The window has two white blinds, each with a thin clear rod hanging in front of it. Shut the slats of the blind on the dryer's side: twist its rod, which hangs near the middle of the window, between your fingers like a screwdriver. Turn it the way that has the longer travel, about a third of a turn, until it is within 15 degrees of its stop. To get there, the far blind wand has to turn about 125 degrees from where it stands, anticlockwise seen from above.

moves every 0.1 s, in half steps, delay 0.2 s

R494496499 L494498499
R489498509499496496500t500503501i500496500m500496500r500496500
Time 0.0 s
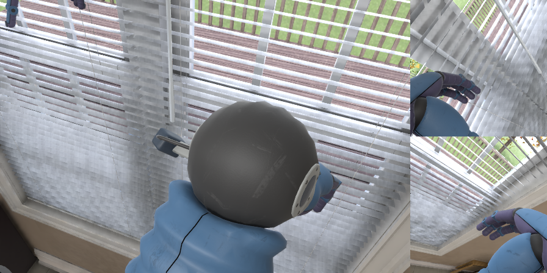C545 R526597308500600500572500569116t515473639i523611642m506611642r489611637e454620214 L427578410500600500428500431116t515527639i523389642m506389642r490388637e314600418

R481504521500492490500t500506502i500493500m500493500r500493500
R469510538499486483500t500509502i500490500m500490500r500490500 L496496501
R458516550498478476500t500510501i500490500m500489500r500489500
R453522559498474473500t500509503i500489500m500489500r500489500
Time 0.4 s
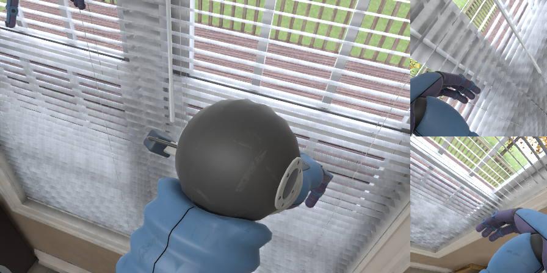C545 R524598311505600500569497572113t515477640i523605642m506606642r489606637e454620213 L427578410500600500428500431116t515527639i523389642m506389642r490388637e314600418

R453524562499474470500t500509501i500489500m500489500r500489500
R453524562499474470500t500512501i500489500m500489500r500490500
R453522559500474472500t500512500i500490500m500489500r500490500
R453522559500474472500t500505499i500490500m500489500r500489500
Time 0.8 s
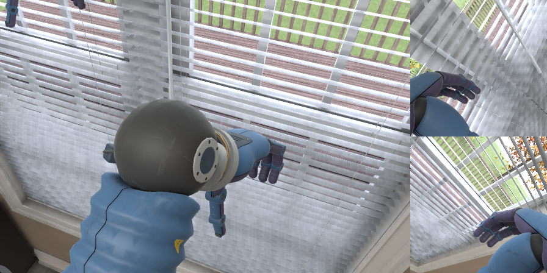C545 R516603324525597500553486584086t515490643i523591642m506592642r490592637e454622210 L427578410500600500428500431116t515527639i523389642m506389642r490388637e314600418

R453524559498474473500t500503500i500489500m500489500r500489500
R453524559497474471500t500504498i500490500m500495500r500490500
R454524561500474472500t500507499i500495500m500495500r500495500
R454526561500474472500t500506500i500497500m500496500r500497500
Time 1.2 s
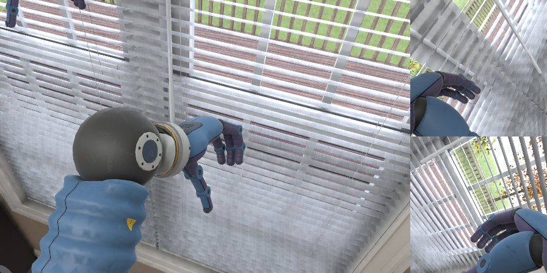C545 R507609338547588506530478593064t515498643i523576642m506577642r490577637e455624208 L427578410500600500428500431116t515527639i523389642m506389642r490388637e314600418

R455526558498474473500t500507501
R455524558497474471500
R456524560499474470500t500505501
R456526560500474472500t500502501i500498500m500499500
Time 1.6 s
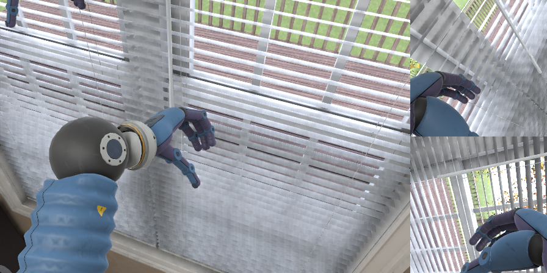C545 R500614350560578514510475596053t515505643i523573642m506573642r490574637e456625208 L427578410500600500428500431116t515527639i523389642m506389642r490388637e314600418

R455526558498472473500t500507501i500495499m500498499
R456526557497472471500t500502500i500501500m500501500
R457526558499474470500t500503500i500499500m500499500
R457526558500474472500t500498499i500503500m500501500
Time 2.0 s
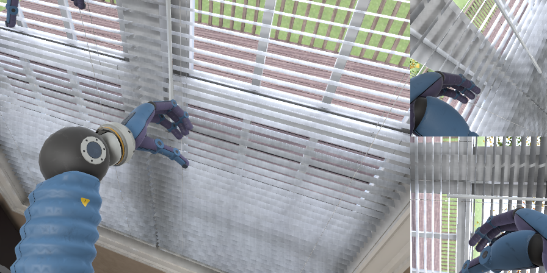C545 R492619363572564526485477596045t515511645i523570642m506572642r490574637e458625211 L427578410500600500428500431116t515527639i523389642m506389642r490388637e314600418

R457526558498474473500i500501500
R457526558497474471500m500501500
R457526558499474470500e520500530
R459528557499474470500
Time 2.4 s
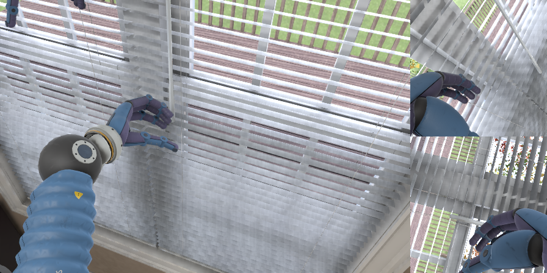C545 R485625376578549539464484592047t515510644i523573642m506573642r490574637e460624215 L427578410500600500428500431116t515527639i523389642m506389642r490388637e314600418

R462528557497474471500
R464522550498476476500
R471516540500482482500
R481508524500488487500
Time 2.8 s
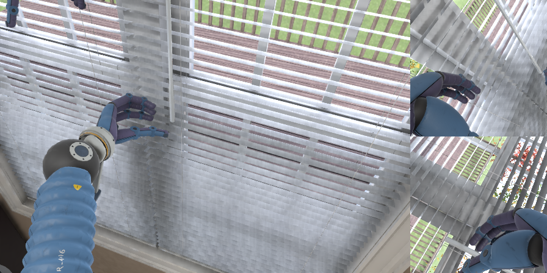C545 R476631391578532555443497582048t515510644i523573642m506573642r490574637e463622223 L427578410500600500428500431116t515527639i523389642m506389642r490388637e314600417

hold
hold
hold
hold
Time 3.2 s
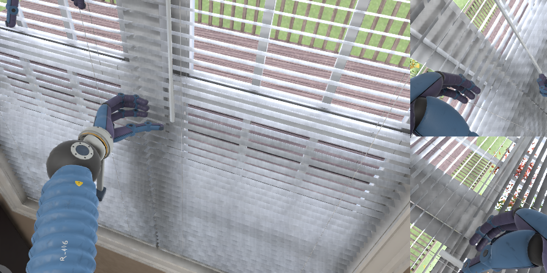C545 R474632394576527559439500579048t515510644i523573642m506573642r490574637e463622225 L427578410500600500428500431116t515527639i523389642m506389642r490388637e314600417

R496496501
R493494501
R493494501
hold
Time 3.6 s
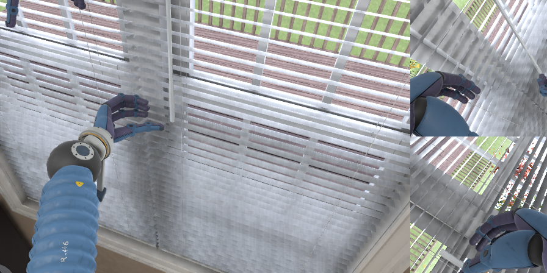C545 R474632394576527559439500579048t515510644i523573642m506573642r490574637e463622225 L427578410500600500428500431116t515527639i523389642m506389642r490388637e314600417

hold
hold
R510496515t500504500i500497500m500497500r500496500
R520496530t500507500i500493500m500493500r500493500
R525496537t499510500i500490500m500490500r500490500
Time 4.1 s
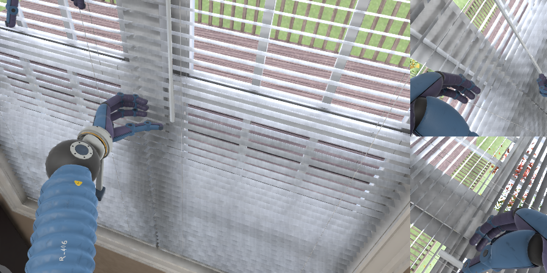C545 R474631394576527559439500579048t515510644i523573642m506573642r490574637e463622225 L427578410500600500428500431116t515527639i523389642m506389642r490388637e314600417

R522494533t499505500i500495500m500494500r500495500e514498533
R519496529t500505500i500495500m500495500r500495500
R515496524t500503500i500499500m500499500r500497500
R511496517500500500500t501511500i499495498m500498499r500497500
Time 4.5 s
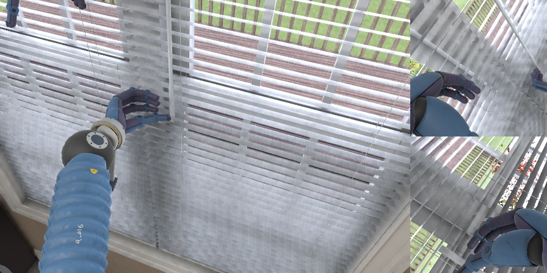C545 R480631402576528558439500579029t515520644i523564642m506564642r490565637e465620232 L427578411500600500428500431116t515527639i523389642m506389642r490388637e314600417

R505496512t500501500i500498500m500498500
R501496507t500498500
R501496507t499500500i501502501m500500501r500498500
R499496506t500504499i500498500m500497500r500495500
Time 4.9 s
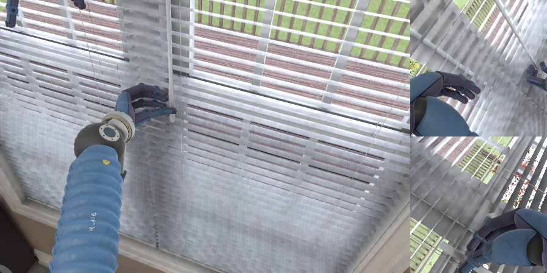C545 R483631405576528558439500579018t515527644i522560641m506561641r490562637e466620235 L427578410500600500428500431116t515527639i523389642m506389642r490388637e314600417

R498496504t500505500i500495500m500495500r500495500
R498496504t500505500i500495500r500495500
Rt500505499i500495500m500495500r500495500
R498496501t500499500i500495500m500495500r500495500
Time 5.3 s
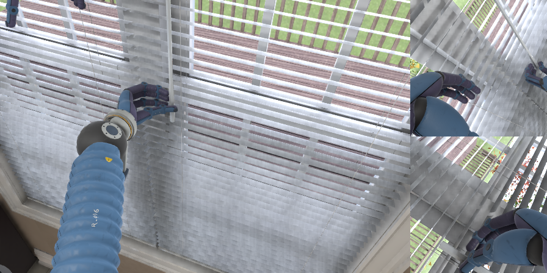C545 R483631406576528558439500579015t515528644i523559642m506558642r490557637e466620236 L427578410500600500428500431116t515527639i523389642m506389642r490388637e314600417

R500496503t500499500i500495500m500495500r500495500
Ri500495500m500501500r500500499
Rt500501500i499500500m500499500r500499499
Rt500514499i499496497m500497498r500498499
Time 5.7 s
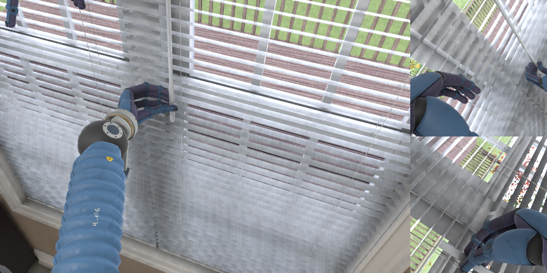C545 R484631406576528558439500579009t515528644i523552642m506553643r490553638e466619236 L427578410500600500428500431116t515527639i523389642m506389642r490388637e314600417

Rt501528497i498489494m500492496r500497499
Rt502537494i497484492m500490495r500496498
R497496500500494500500t503535494r500495498
R499496498500486500500t503535494i497485493m499489495
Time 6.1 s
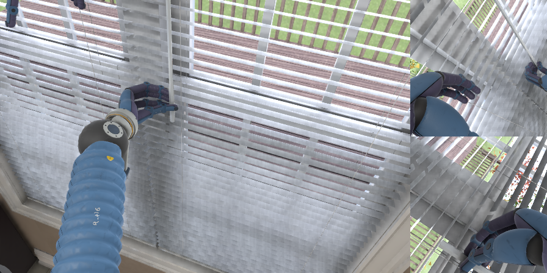C545 R484631406576528558439500579006t515531644i523551641m506553642r489553638e466619236 L427578410500600500428500431116t515527639i523389642m506389642r490388637e314600417

R500498497500476500500
R502498496500468500500r501494497e580584494
R505498496500462500500e598608502
R505498496500460500500e590608509
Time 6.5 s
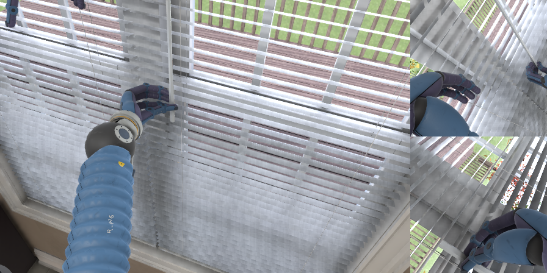C545 R484631406569528567430500571005t515531644i523550641m506552642r489553637e475629234 L427578410500600500428500431116t515527639i523389642m506389642r490388637e314600417

R505498496502460499500e577600515
R504498499502460499500e570598522
R504498499500458500500
R506498498500458500500
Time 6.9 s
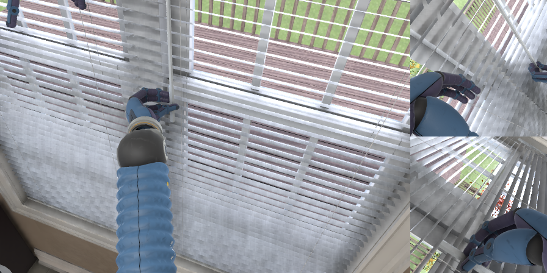C545 R485631406547528583413500549005t515531644i524550641m505552642r490553637e491649236 L427578410500600500428500431116t515527639i523389642m506389642r490388637e314600418

R504496499503460500500
R504496499503460500500
R506496501500460500500
R506496501500460500500
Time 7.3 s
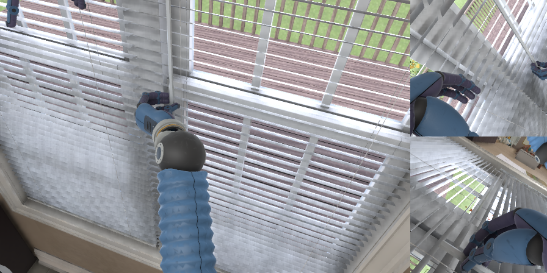C545 R485631405525528593403500526005t515531644i524550641m505552642r490553637e499662242 L427578410500600500428500431116t515527639i523389642m506389642r490388637e314600418

R504496502500460500500
R504498502500460500500
R503496503500464500500
R501496504502470499500e516532557
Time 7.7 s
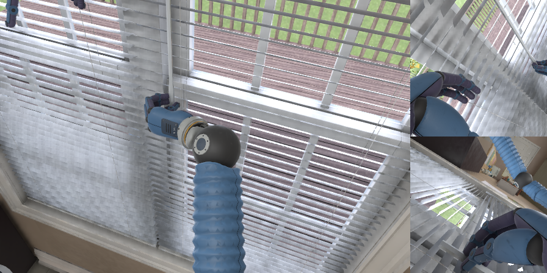C545 R486631405497528596400500497005t515531644i524550641m505552642r490553637e505671251 L427578410500600500428500431116t515527639i523389642m506389642r490388637e314600418

R500496503502480499500t502518498i498493497m500494497r500497499
R497498503500488500500t499500500i500499500m500499500r500500501e510524534
R496496501t500499500i500501500m500501500r500501500
R494498499
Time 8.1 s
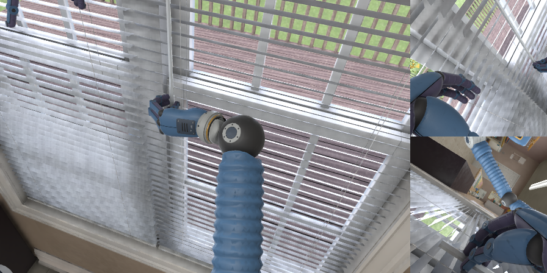C545 R486631405477528593403500476005t515531644i524550641m505553642r490553637e507675261 L427578410500600500428500431116t515527639i523389642m506389642r490388637e314600418

R493496498500506500500t500500501i500501499m500501499r500501499
R491498495500516500500t500499500i500501500m500501500r500501500
R488496495500526500500t500496500i500506500m500505500r500505500
R486496496500534500500t500494500i500507501m500505500r500506500
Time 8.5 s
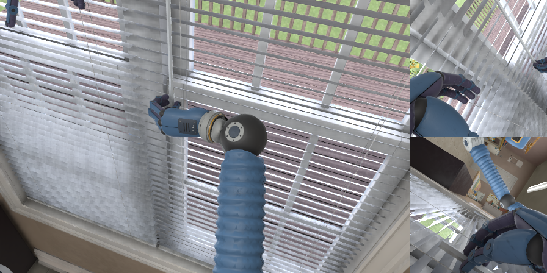C545 R486631405476528593403500475009t515529644i524551641m505554643r490554637e508677262 L427578410500600500428500431116t515527639i523389642m506389642r490388637e314600417

R485494497500538500500t500496500
R486496499500538500500i499503501
R484496500500538500500
R486498501500540500500
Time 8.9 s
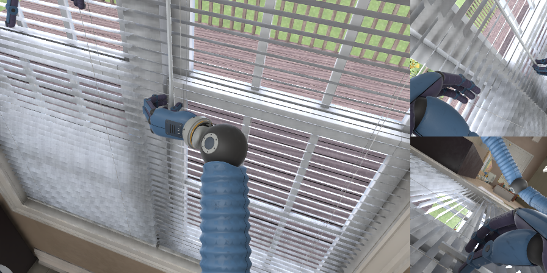C545 R486631405498528596400500498020t515523644i524558642m506559642r490560637e506674252 L427578410500600500428500431116t515527639i523389642m506389642r490388637e314600417

R486498501502540499500
R486496501500538497500
R484496503499538498500
R484496506498540501500
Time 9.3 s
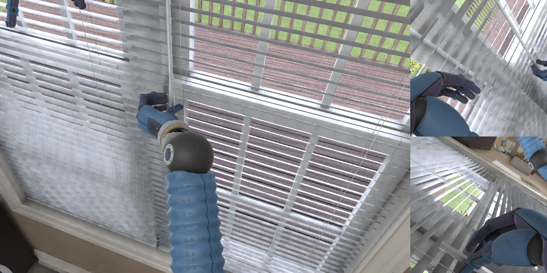C545 R485631405525528593404499526021t515523644i523559642m506559642r490560637e501666242 L427578410500600500428500431116t515527639i523389642m506389642r490388637e314600418

R485496504500540500500
R485496504499538498500e442416483
R485496504499538498500e444422495
R489498506500538500500e437416502
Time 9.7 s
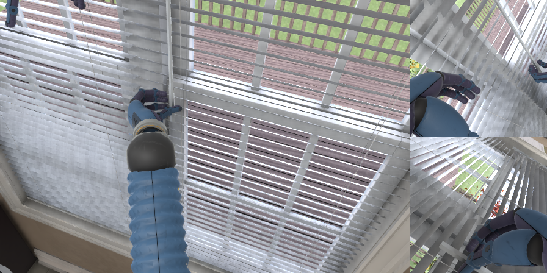C545 R484631405550528582415499552021t515523644i523559642m506559642r490560637e490648236 L427578410500600500428500431116t515527639i523389642m506389642r490388637e314600418

R489496506500536500500e435416507
R489494506500532500500
R491496505500522500500t500503500i500497500m500496500r500497500
R495496504500512500500t500505500i500495500m500495500r500495500
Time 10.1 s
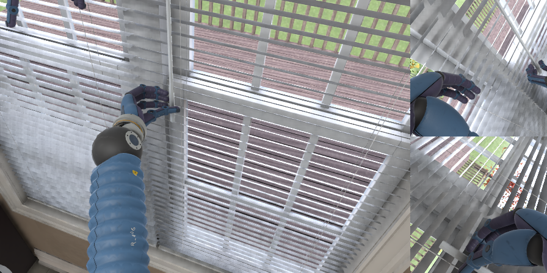C545 R484631406570528566431500573021t515523644i523559642m506559642r490560637e477631235 L427578410500600500428500431116t515527639i523389642m506389642r490388637e314600417

R501496502t500505500m500495500
R503496503t500505500i500495500m500494500r500495500
R500498503500498500500t500504500i500495500m501498500r500495500
Rt500504499i501500500m500500499r500495500
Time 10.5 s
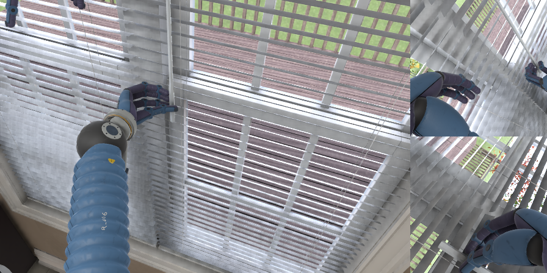C545 R484631406576528558439500580012t515528644i523555642m506555642r490556637e473626237 L427578410500600500428500431116t515527639i523389642m506389642r490388637e314600417

R497496500499498498500t501510500i499495498m500496498r500499499
Rt502523498i498489495m500492496r500497498
R497496500500498500500t503536495i496483492m500489495r500495498
Rr500495498
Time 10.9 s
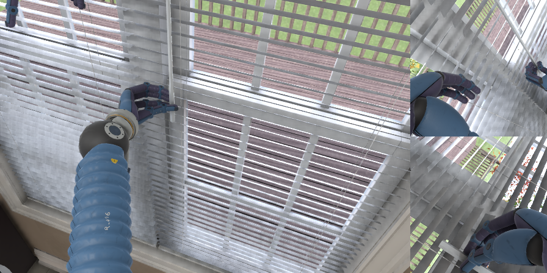C545 R484631406576528559439500579009t515530644i523553642m506554642r490553638e473626237 L427578410500600500428500431116t515527639i523389642m506389642r490388637e314600417

Rt503535494i497483492m499489495
Rm499488494r501494497
R498496501500492500500
R500498497500482500500
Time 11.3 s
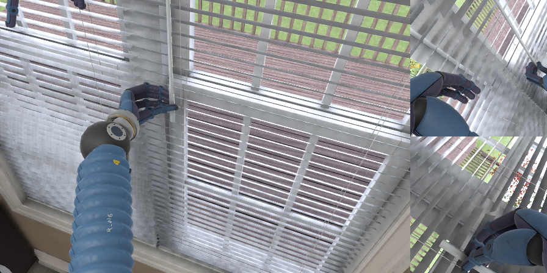C545 R484631406575528560438500578005t514533645i522552642m506553643r489553638e473626237 L427578410500600500428500431116t515527639i523389642m506389642r490388637e314600417

R502498496500472500500
R505498496500466500500i497485493m500489495r500495498
R505498496502462499500
R505498496502460499500
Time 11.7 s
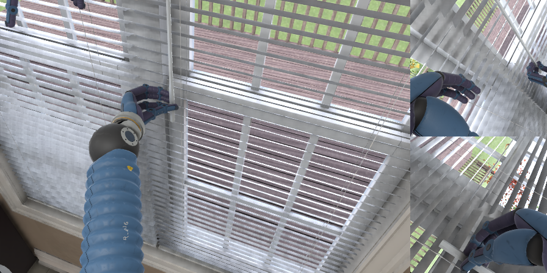C545 R484631406566528570427500568004t514532645i523550641m506553642r490553637e481636235 L427578410500600500428500431116t515527639i523389642m506389642r490388637e314600417

R506498498500460500500
R506498498500460500500
R506498498501460502500
R507498499503460500500
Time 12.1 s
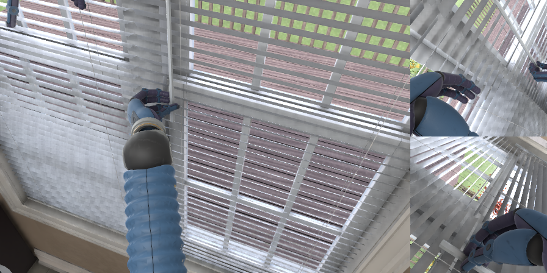C545 R485631406547528584413500549004t514532645i523550641m507553643r490553638e493652237 L427578410500600500428500431116t515527639i523389642m506389642r490388637e314600418

R507498499502460499500
R506498501500460500500
R506498501500462500500
R507498502500462500500
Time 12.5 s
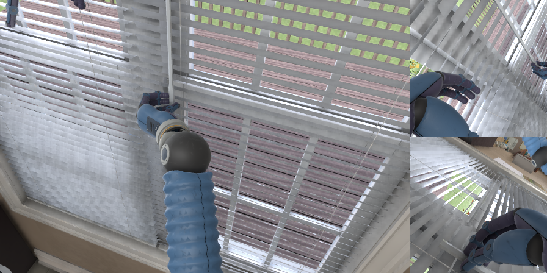C545 R485631405521528594402500522004t514532645i523550641m507553643r490553638e502667244 L427578410500600500428500431116t515527639i523389642m506389642r490388637e314600418

R505498503500460500500
R505498503500462500500t504535493i497486494r500494497
R503498503500468500500
R503498503500474500500
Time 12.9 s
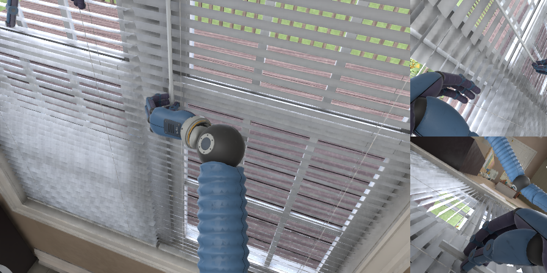C545 R486631405494528596400500494004t514532645i523550641m507553643r490553638e507675255 L427578410500600500428500431116t515527639i523389642m506389642r490388637e314600418

R500498503500484500500
hold
hold
hold
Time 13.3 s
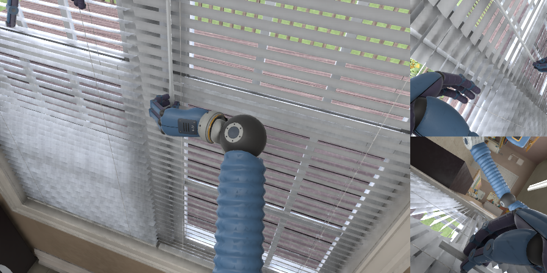C545 R487631405476528593403500475004t514532645i524550642m507553643r489553638e508677263 L427578410500600500428500431116t515527639i523389642m506389642r490388637e314600418

hold
R496498501500498500500t502519498i498492497m499493497r500496498
Rt500502500i500499500m500499500r500499500
R494496499500498500500t500499500i500501500m500501500r500501500
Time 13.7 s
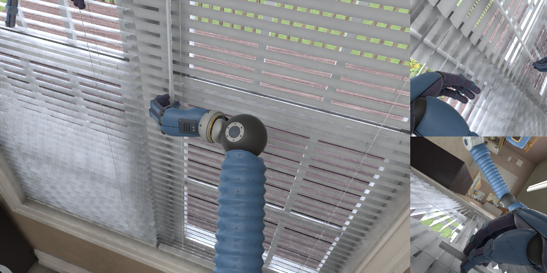C545 R487631405476528593403500475004t514532645i523550642m507553643r489553638e508677263 L427578410500600500428500431116t515527639i523389642m506389642r490388637e314600418

R495496497
R495498491t500501500i500501499m500501499r500501500
R492496481502504499500
R490496466502510499500t500498501i500504500m500503500r500504500
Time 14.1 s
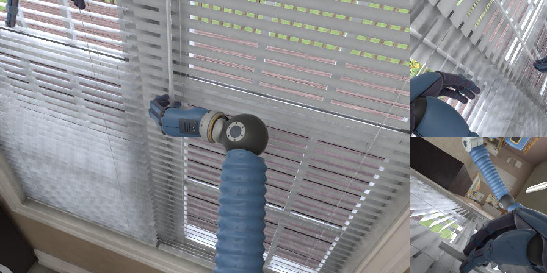C545 R486631405475528593404500474009t514529645i524552642m506554643r489554638e508677263 L427578410500600500428500431116t515527639i523389642m506389642r490388637e314600418

R486494452500518500500t500492501i500509501m500508500r500507500
R480496441500522500500t500487500i500511501m500510500r500510499
R477496434500526500500t501486499i500512500m500511499r500511500
R472496435500528500500t501487498i500512500m500510499r500511500e484508412
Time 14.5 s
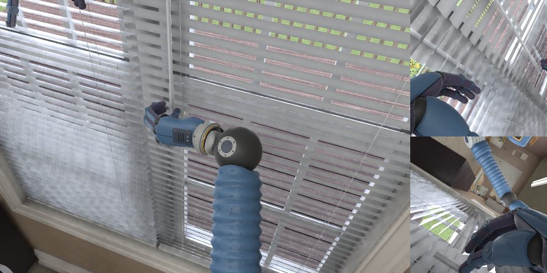C545 R485631397484528595401500483019t514525646i524558642m506560643r489560638e507678254 L427578410500600500428500431116t515527639i523389642m506389642r490388637e314600417

R470496439500528500500t500488498i499512500m500510499r500511500e483510416
R472498450500526500500t500489498i499511500m500510500r500511500
R475496461499520498500t500488498i500511500m500511500r500511500
R478496474499514498500t500488498i500511500m500511500r500511500
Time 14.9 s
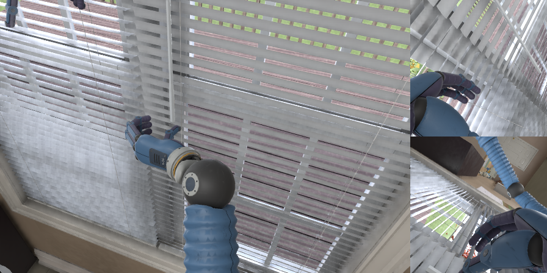C545 R481631383505527596400500505052t515508644i523575642m506575642r489576638e503679231 L427578410500600500428500431116t515527639i523389642m506389642r490388637e314600418

R484496484500508500500t500487498i500511500m499511500r500511500
Rt500488500i500511500m499511500r500511500
R496498498t500489500i500511500m500511500r500510500
Rt500488499i500511500m500511500r500510500
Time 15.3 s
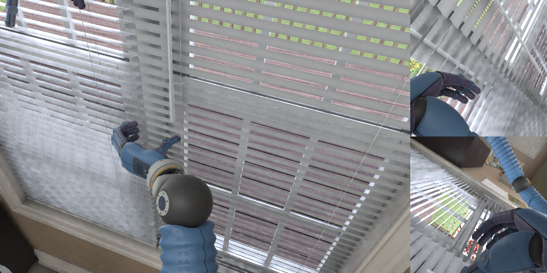C545 R479631379512527595401500513077t515495642i523587642m506587642r489588638e501678226 L427578410500600500428500431116t515527639i523389642m506389642r490388637e314600418

Rt500488498i500510500m500511500r500511500
Rt500488497i500510500m500511500r500511500
Rt500490497i500510500m500511500r500511500
Ri500508500m500508500r500508499
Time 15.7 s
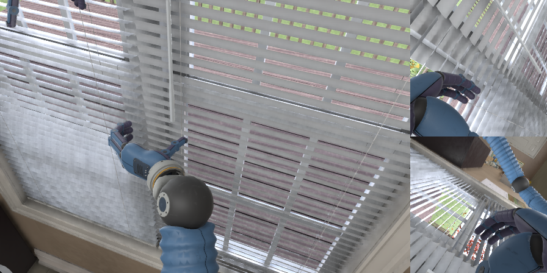C545 R479631379512527595401500512105t515481642i523601642m506601642r489602638e501678226 L427578410500600500428500431116t515527639i523389642m506389642r490388637e314600418

Ri500505500
R494496502
hold
R494496499500502500500
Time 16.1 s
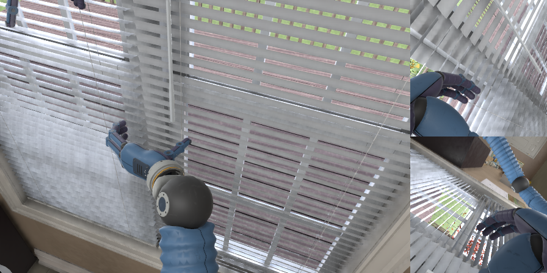C545 R479631379512527595401500512116t515473639i523611642m506611642r489611637e501678226 L427578410500600500428500431116t515527639i523389642m506389642r490388637e314600418

hold
hold
hold
R496496501
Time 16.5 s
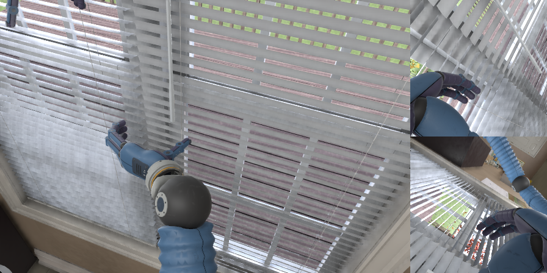C545 R479631379513527595401500513116t515473639i523611642m506611642r489612637e501678226 L427578410500600500428500431116t515527639i523389642m506389642r490388637e314600418

hold
hold
hold
hold
